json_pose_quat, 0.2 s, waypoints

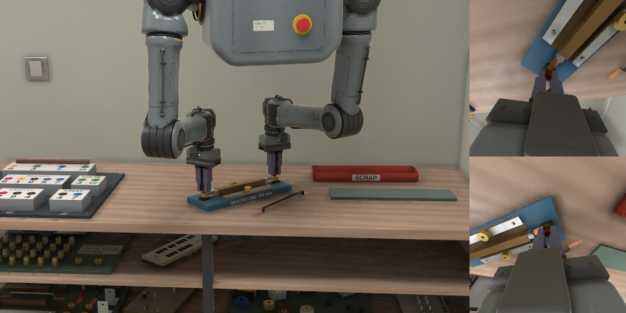R 423 -146 62, -1 0 -100, 21 -98 0, 13. L 312 111 62, 0 0 -100, -65 -76 0, 13. Base. Camera -1661 488 713, 94 -23 -27, -24 -97 -1
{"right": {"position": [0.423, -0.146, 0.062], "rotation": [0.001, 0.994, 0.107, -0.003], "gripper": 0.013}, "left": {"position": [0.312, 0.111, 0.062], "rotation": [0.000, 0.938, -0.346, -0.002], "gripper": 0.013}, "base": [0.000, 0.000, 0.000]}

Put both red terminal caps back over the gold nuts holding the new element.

{"right": {"position": [0.421, -0.146, 0.055], "rotation": [0.001, 0.995, 0.104, 0.001], "gripper": 0.000}, "left": {"position": [0.311, 0.111, 0.055], "rotation": [0.000, 0.936, -0.351, 0.001], "gripper": 0.000}, "base": [0.001, 0.000, 0.001]}
